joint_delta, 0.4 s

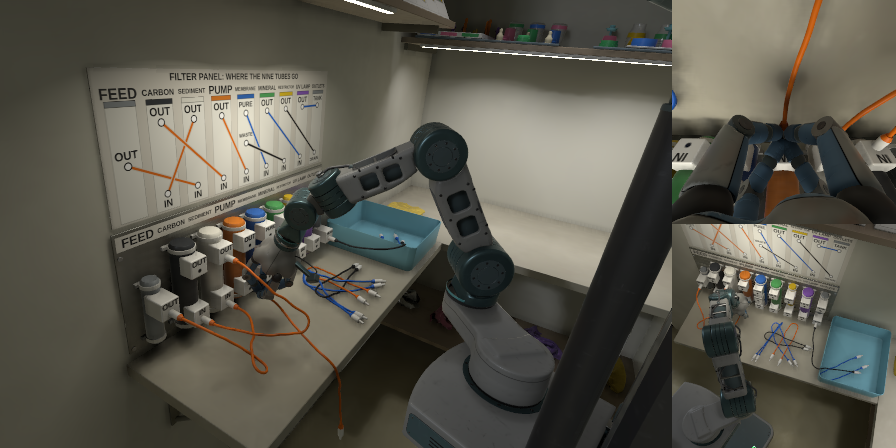R joints 32 -78 23 105 13 29 -25, 581 207 934, 40 13 -91, 40 87 30, 5, tips 0 -15 155, 14 0 155, 0 8 152, -9 0 152. Torso joints 578. Base. Camera -102 664 1472, 64 -65 -40, -68 -72 8

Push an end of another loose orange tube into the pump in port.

R500500500500500500500495t500522486i468500475m500474478r526500479 B500500500
